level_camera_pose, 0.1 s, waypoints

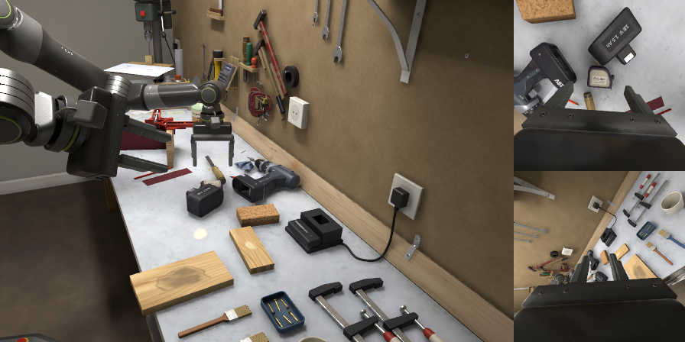R -135 236 524, 69 47 54, -1 76 -64, 38. L -111 499 1050, 1 100 -9, -99 0 -11, 96. Camera 608, 2 45 89, 100 -4 0
R466559381569547554499576436038 L472625513501600491401500489096

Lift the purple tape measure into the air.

R467559381 L472628513502600491401501490096
